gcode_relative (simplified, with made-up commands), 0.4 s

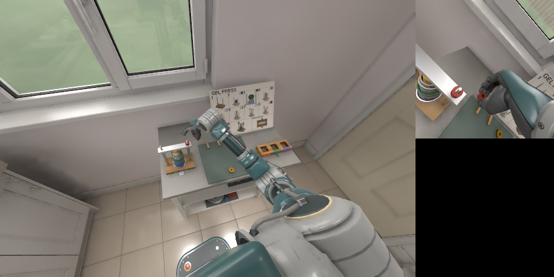R 577 -197 160, 1 0 -100, 100 4 1, 11, tips 16 33 124, 24 60 125, 6 58 125, -10 43 56, -22 42 51. Base. Head -26 51. Camera 121 -38 736, 56 -27 -78, -44 -90 0

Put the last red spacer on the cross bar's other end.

G91 G1 X-3.3 Y62.0 Z61.2 A-0.6 B-0.5 C-5.1 S0.0
